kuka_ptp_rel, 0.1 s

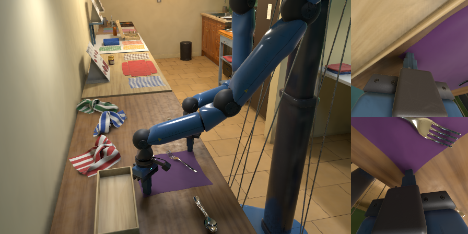R joints -24 -10 97 0 -86 -36, 343 -101 813, 0 0 -100, 86 -51 0, 0. L joints -6 29 45 0 -75 -39, 581 159 813, 0 0 -100, -71 -70 0, 0. Torso joints 792. Base. Camera 647 1065 1540, -18 -89 -42, -98 21 -2

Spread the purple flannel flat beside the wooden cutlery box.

R: PTP_REL {A1 -0.04, A2 -0.15, A3 0.88, A4 -0.01, A5 -0.71, A6 0.04}
R: GRIP(30.0)
L: PTP_REL {A1 0.00, A2 -0.40, A3 1.28, A4 0.00, A5 -0.86, A6 -0.01}
L: GRIP(30.0)
